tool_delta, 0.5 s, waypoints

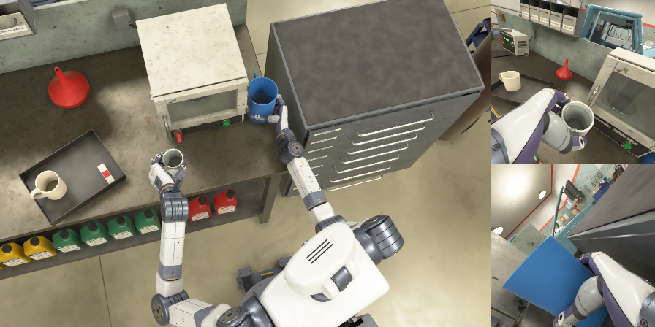R 111 1732 867, -83 8 56, 56 -1 83, 96, tips 15 -14 122, 20 98 125, 3 97 126, -13 98 122, -27 97 106. L -183 1557 572, 34 64 69, 90 0 -44, 51, tips 15 -12 124, 22 -78 126, 4 -78 126, -12 -72 121, -28 -73 109. Base. Camera 1794, 3 94 34, 100 -3 0

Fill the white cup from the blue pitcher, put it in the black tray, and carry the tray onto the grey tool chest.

R501499500500501500486t501540504i499477501m501479498r500495501l500500500 L501501499500500500485t501478497i499513498m500510498r500502499l500500500 B500500500
